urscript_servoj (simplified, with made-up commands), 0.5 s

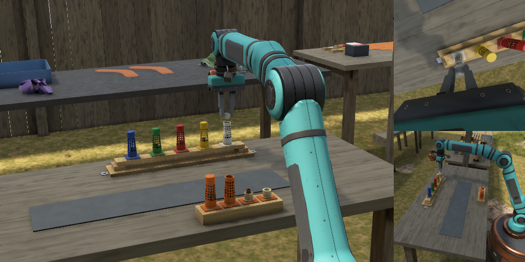R joints 1 24 66 0 89 -1, 901 -10 153, 0 0 -100, 0 100 0, 21. Camera -786 497 634, 93 -22 -30, -24 -97 -3
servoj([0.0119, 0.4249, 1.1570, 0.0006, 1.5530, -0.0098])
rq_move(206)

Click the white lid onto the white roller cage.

servoj([0.0117, 0.4284, 1.1532, -0.0019, 1.5512, -0.0095])
rq_move(254)
